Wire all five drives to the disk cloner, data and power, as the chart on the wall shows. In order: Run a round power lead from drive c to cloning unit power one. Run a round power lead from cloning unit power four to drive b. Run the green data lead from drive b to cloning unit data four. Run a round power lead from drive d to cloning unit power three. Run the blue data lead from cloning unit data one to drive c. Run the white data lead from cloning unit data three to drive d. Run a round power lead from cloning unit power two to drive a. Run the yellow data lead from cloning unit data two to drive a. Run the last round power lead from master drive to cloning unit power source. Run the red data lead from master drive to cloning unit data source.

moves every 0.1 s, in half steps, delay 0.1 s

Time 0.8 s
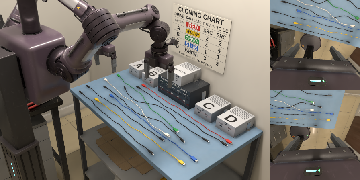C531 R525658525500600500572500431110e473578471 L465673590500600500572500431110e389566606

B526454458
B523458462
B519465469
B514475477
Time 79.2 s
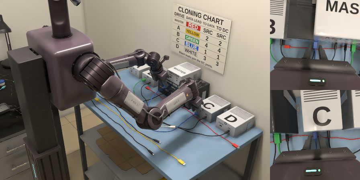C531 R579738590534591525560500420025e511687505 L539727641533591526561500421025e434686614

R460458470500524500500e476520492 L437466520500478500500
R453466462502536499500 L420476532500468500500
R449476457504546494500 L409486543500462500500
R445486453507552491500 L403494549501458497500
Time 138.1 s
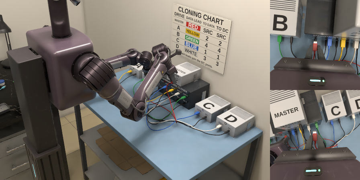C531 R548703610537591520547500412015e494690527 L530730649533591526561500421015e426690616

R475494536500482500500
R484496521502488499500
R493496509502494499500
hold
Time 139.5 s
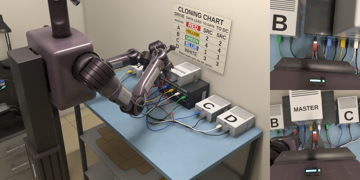C531 R543702620534591526560500420015e493687532 L530730649533591526561500421015e426690615

L511496507
L513498508
L513498508
L512496509
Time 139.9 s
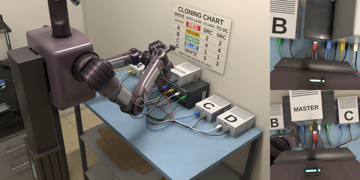C531 R543702620534591526560500420015e493687532 L532730651533591526561500421015e428689616

L514498510
L517498511
R502500499 L519498512
L514498510
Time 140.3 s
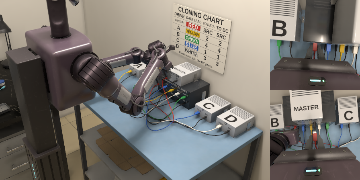C531 R542702619534591526561500420015e493687532 L534730652532591525561501421015e431686617

L513498508501500496500
hold
hold
L505498502
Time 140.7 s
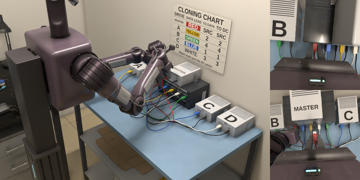C531 R542702619534591526561500420015e493687532 L534730652531592525560501420015e432685617

L497498497502500495510
hold
hold
hold
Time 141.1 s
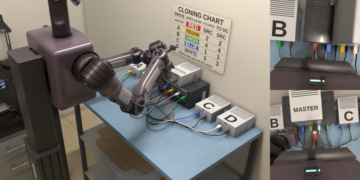C531 R543702620534591526560500420015e494687532 L534730652533591525560500420015e430687617

hold
hold
L497496497
L494486494
R497498499 L489474493
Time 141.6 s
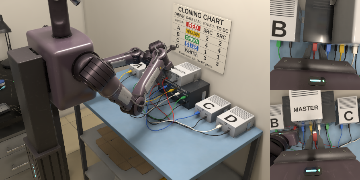C531 R543702620534591526560500420015e493687532 L534730652533591526560500420025e430687617

R495498510 L476462492
R490500525 L460452495499500498500
R486508539 L441450502501500497500
R486518550 L423454510503500497503
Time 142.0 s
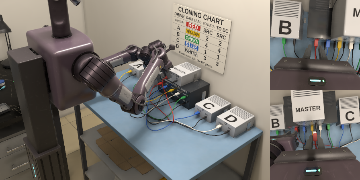C531 R542702622534591525560500420015e494686533 L529722651534590525560500420025e428690614

R491530548 L409462517506500492500
R498536537 L402466524511500488504
R503532520 L402468530512500487500
R505522507 L406466533512500485505
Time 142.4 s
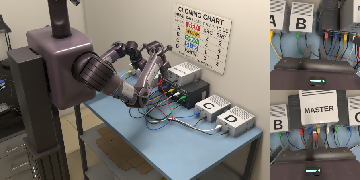C531 R540709633534591525560500420015e498681537 L510714655540587530560499420025e417699605

R504510499 L416468534512500485500
R501502497 L430472529511500488500
L452480521506500494500e493506487
L470488513503500497500
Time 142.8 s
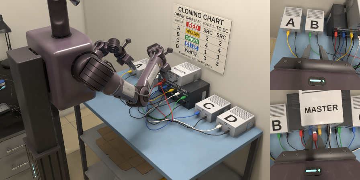C531 R541712634534591526560500420015e499680536 L492707662549579537560499420030e408703596

L487492507
L496496499502500499500
hold
hold
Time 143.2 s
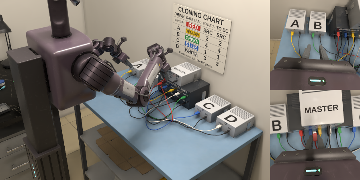C531 R541712634534591526560500420015e499680536 L488706664551578538560500420030e409703594

hold
hold
R505498502
R511498507 L499498498
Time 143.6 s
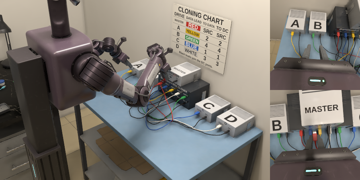C531 R541712634534591526560500420015e499680536 L488706664551577538560500420030e408703594

R513498508
R513498508e514476514
R513496508
R515498507
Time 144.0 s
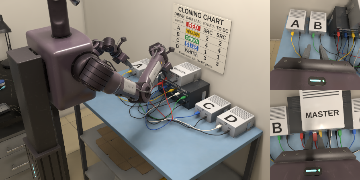C531 R544712636534591525561500420015e501677539 L488706664551577538560500420030e408703594

R517498511
R519500512502500499500
hold
R513500506
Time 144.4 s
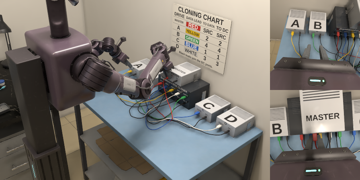C531 R545712638532591524561500421015e502673541 L488705664551577538560500420030e408703595

hold
hold
R504500501
R498500494503500497510
hold
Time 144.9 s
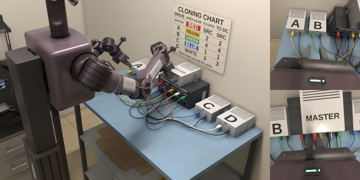C531 R545712638533591525561500421015e502674541 L488706664551577538560500420030e408703595

R498498494
hold
hold
hold
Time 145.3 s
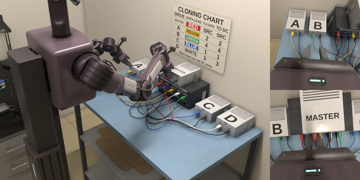C531 R545712637533591525561500421023e502675540 L488706665551577538560500420030e408703595

hold
R495488493
R492476490
R491464475
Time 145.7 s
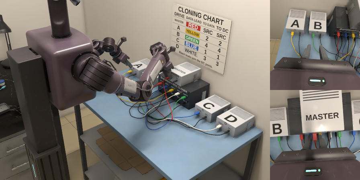C531 R545711637534591525561500421025e501676539 L488706665551577538560500420030e408703594

R494460458502500499500
R502466434
R512476413501500497503
R520486400503502497500
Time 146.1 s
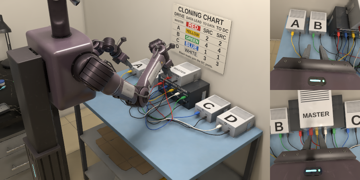C531 R544704629534590526561500421025e498682536 L488706665551577538560500420030e408703594

R523496392502502495500
R527502391504500492500
R530504392507500489500
R532504393509500488500
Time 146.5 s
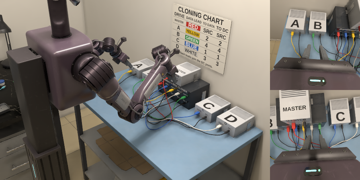C531 R549702606538588529561500421028e491693524 L488706664551577538560500420030e408703594

R535506394509500488500e473530442
R537508396507500489500e476524445
R539510399507500491503e477518447
R536510409507500491500e480514454
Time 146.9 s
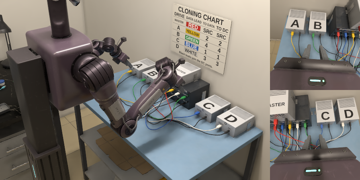C531 R556704583545582535561500421028e484701510 L488706664551577538560500420030e408703594

R530508422506500492500e485510463
R521504444e491508475
R511502466501502497503e498502482
R505500485
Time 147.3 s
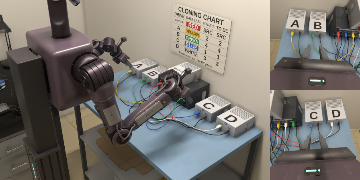C531 R563706567549578538561500421031e479703502 L489706664551577538560500420030e408703595

hold
R497498499
hold
hold
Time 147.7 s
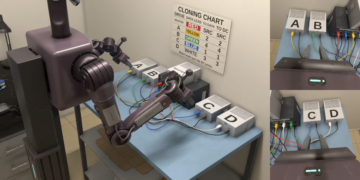C531 R564706565550578538560500420031e479703501 L488706664550578538560500420030e408703595

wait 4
R498498501
hold
hold
hold
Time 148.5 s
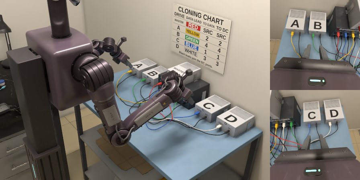C531 R564706565550578538560500420031e479703501 L488706664551577538560500420030e408703595

hold
hold
hold
hold
